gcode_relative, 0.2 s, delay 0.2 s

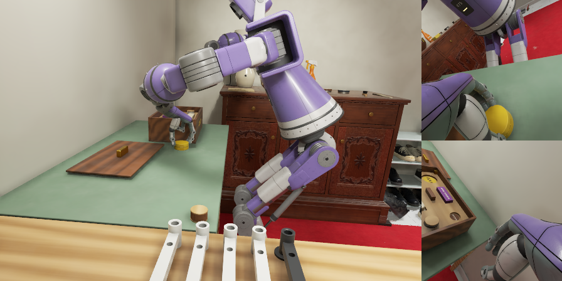R 400 -340 956, 0 1 -100, 88 47 0, 26, tips 15 26 124, 24 67 125, 6 68 125, -10 40 66. L 360 168 787, 0 -1 -100, 76 65 -1, 47, tips 15 -13 125, 24 -75 125, 6 -75 125, -11 -43 56. Base. Camera 169 1154 1072, 8 -96 -27, -99 -9 4

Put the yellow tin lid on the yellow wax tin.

T1 G91 G1 X0.0 Y0.0 Z0.0 A0.0 B0.0 C0.0 S26.0
T2 G91 G1 X0.2 Y-0.1 Z2.7 A0.0 B0.0 C0.5 S33.8
T2 M100 (thumb) -1.0 17.0 2.0
T2 M100 (index) 0.8 -6.6 1.1
T2 M100 (middle) 0.0 -6.7 1.3
